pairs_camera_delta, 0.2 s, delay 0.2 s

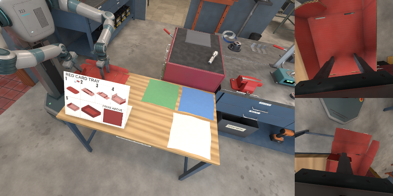R -552 -227 1150, 17 40 90, 22 -91 36, 0. L -366 -205 1199, -8 62 78, 26 -74 62, 80. Base. Camera 1650, 8 -62 -78

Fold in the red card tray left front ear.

R: position x=+37 y=+13 z=-5 rotation rx=-2.0 ry=+4.8 rz=-4.1 grip=+1 | L: position x=-1 y=+4 z=+4 rotation rx=+0.1 ry=-0.3 rz=-0.3 | base forward=+0 left=+0 turn_left=+0.0
